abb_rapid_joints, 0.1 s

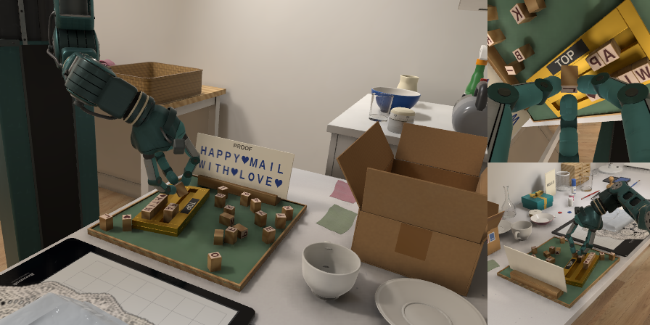R joints 23 -10 102 58 -82 113, 360 38 79, 4 37 -93, -68 -66 -30, 13, tips 0 -17 152, 16 9 152, -9 5 148. Torso joints 753. Base. Camera 923 -443 399, -60 72 -35, 75 65 8
MoveAbsJ [23.2,-9.5,102.2,58.0,-82.5,113.0], vmax, fine, tool0;
g_MoveTo 13.4;
Set_thumb [0.0,-16.7,151.8];
Set_index [15.7,9.1,151.9];
Set_middle [-8.8,5.1,148.4];
Set_torso [752.8];
Set_base [0.0,0.0,0.0];

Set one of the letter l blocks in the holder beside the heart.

MoveAbsJ [23.6,-14.3,106.6,52.4,-74.3,133.4], vmax, fine, tool0;
g_MoveTo 0.0;
Set_thumb [0.0,-10.7,149.2];
Set_index [7.8,4.7,148.2];
Set_middle [-8.4,5.3,148.3];
Set_base [-0.2,0.0,0.0];
